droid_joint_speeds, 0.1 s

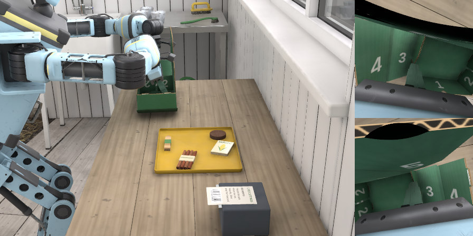R joints 119 30 -89 108 67 -81 91, 550 -86 84, 37 7 -93, -18 -97 -15, 0. L joints 114 34 -80 89 89 -90 44, 563 157 76, -3 -13 -99, -19 -97 13, 0. Torso joints 330. Base. Camera 204 -1667 669, 22 89 -40, 97 -25 -3

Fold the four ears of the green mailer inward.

[0.00, 0.00, 0.00, -0.01, 0.00, 0.00, 0.00, 1.00, -0.04, -0.02, -0.01, -0.06, -0.04, 0.04, -0.05, 1.00, 0.000, 0.000, 0.000, 0.00]
